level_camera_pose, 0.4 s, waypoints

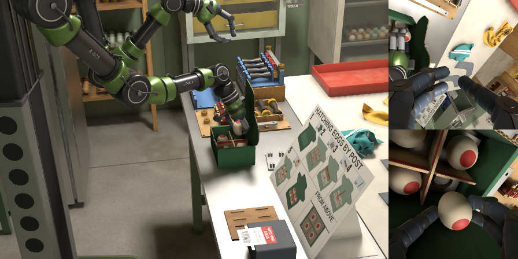R 120 955 1735, 16 89 42, -58 -25 77, 36, tips 0 -26 145, 12 26 146, -12 28 147. L 95 650 1836, 63 77 -12, 72 -51 47, 11, tips 0 15 145, 12 -14 147, -12 -14 147. Base. Camera 1051, -2 48 87, 100 4 0
R530739684516589542442475577036t500500500i500500500m500500500 L524663709563577488572449547011t500500500i500500500m500500500 B500500500

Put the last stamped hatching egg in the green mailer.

R530742684516589542441474577021t500508498i500493498m500493499 L524663709563577488572449547012t500499500i500501500m500501500
